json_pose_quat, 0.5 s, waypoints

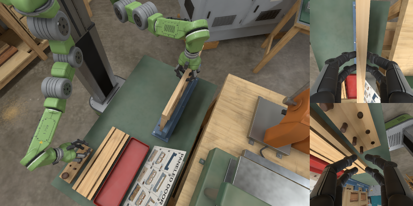R 320 -545 76, 22 44 -87, -89 46 0, 17, tips 18 -17 146, 18 16 146, -18 17 147, -18 -17 146. L 640 -20 321, 4 0 -100, 100 0 4, 15, tips 19 15 145, 18 -16 145, -18 -16 145, -18 15 145. Base. Camera 712 -497 972, -19 38 -91, 88 47 1
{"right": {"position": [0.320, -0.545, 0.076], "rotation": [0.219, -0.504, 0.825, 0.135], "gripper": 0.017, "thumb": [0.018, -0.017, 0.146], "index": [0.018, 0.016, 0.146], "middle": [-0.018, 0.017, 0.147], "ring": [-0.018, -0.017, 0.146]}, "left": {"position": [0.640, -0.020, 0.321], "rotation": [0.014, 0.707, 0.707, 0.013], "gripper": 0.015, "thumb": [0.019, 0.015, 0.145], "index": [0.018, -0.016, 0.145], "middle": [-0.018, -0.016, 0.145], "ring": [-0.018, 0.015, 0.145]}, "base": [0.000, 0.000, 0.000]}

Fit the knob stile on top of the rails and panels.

{"right": {"position": [0.320, -0.545, 0.077], "thumb": [0.018, -0.016, 0.147], "middle": [-0.018, 0.016, 0.147]}, "left": {"position": [0.640, -0.020, 0.311], "gripper": 0.000, "thumb": [0.019, -0.015, 0.127], "index": [0.018, 0.029, 0.113], "middle": [-0.018, 0.029, 0.113], "ring": [-0.018, -0.028, 0.115]}}
